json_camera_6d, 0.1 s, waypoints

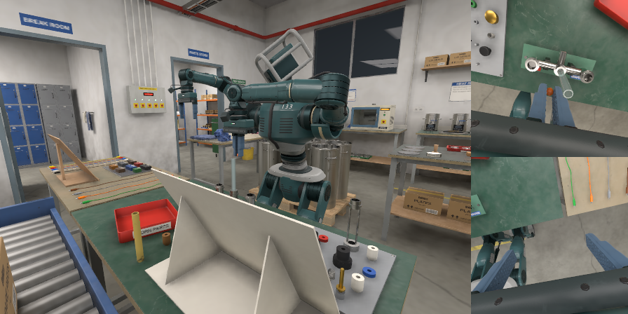R -250 -214 1199, 2 98 21, -72 -13 68, 110. L 11 -15 820, 1 98 21, -72 -13 68, 11. Base. Camera 395, -2 -98 -20
{"right": {"position": [-0.250, -0.214, 1.199], "rotation": [-0.696, 0.158, -0.700, -0.717, -0.132, 0.684], "gripper": 0.110}, "left": {"position": [0.011, -0.015, 0.820], "rotation": [-0.698, 0.156, -0.699, -0.716, -0.135, 0.685], "gripper": 0.011}, "base": [0.000, 0.000, 0.000]}

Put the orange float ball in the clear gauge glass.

{"right": {"position": [-0.250, -0.215, 1.199], "rotation": [-0.696, 0.158, -0.700, -0.717, -0.132, 0.684], "gripper": 0.110}, "left": {"position": [0.000, -0.024, 0.835], "rotation": [-0.698, 0.157, -0.698, -0.716, -0.141, 0.684], "gripper": 0.009}, "base": [0.000, 0.000, 0.000]}
